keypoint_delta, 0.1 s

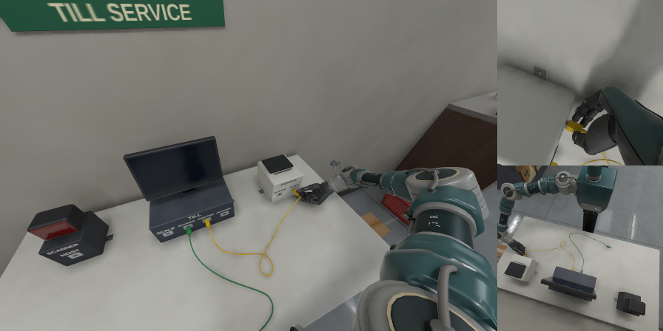R 223 599 471, -100 6 -2, 6 100 1, 11, tips 10 32 124, 22 58 125, 3 58 126, -10 43 56, -22 42 51. Base. Camera 648, 0 68 74, 100 0 0

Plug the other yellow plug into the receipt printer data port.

R500497501499498497500507497t500499499i499501500m499502499r500500500l500500500 B500500500
